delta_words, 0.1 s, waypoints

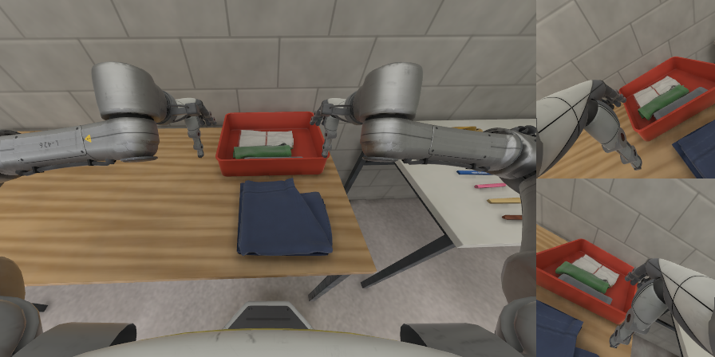R 146 305 428, -14 98 17, -2 -17 98, 104, tips 9 -10 133, 25 112 135, 7 113 135, -12 113 132. L -175 304 427, 14 97 17, -1 17 -98, 104, tips 9 10 133, 25 -113 135, 7 -112 136, -11 -113 132. Base. Head 0 49. Camera 567, 0 75 66, 100 0 0

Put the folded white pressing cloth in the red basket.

done
